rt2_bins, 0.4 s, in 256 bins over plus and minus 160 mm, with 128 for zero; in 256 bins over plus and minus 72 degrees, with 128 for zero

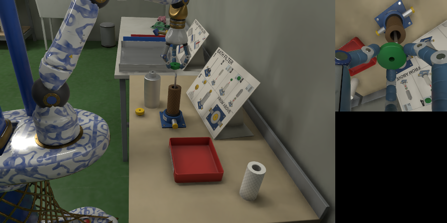R 503 196 285, 1 -1 -100, 92 40 1, 43, tips 0 -28 146, 26 15 146, -26 15 146. Base. Camera 271 -787 691, 18 82 -54, 98 -18 6

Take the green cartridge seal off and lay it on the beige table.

0 85 101 74 128 129 126 205 128 128 128 128 128 128 128 128 128 128 128 128
